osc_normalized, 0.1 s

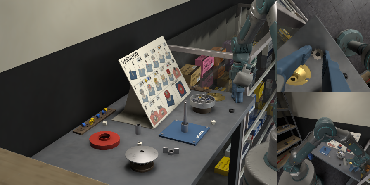R 450 -346 12, -7 6 -100, -77 63 9, 35. Base. Camera -420 1112 719, 67 -64 -38, -70 -72 -1

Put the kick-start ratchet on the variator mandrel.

[0.000, 0.000, 0.000, 0.000, 0.000, 0.000, 0.44, 0.000, 0.000, 0.000]
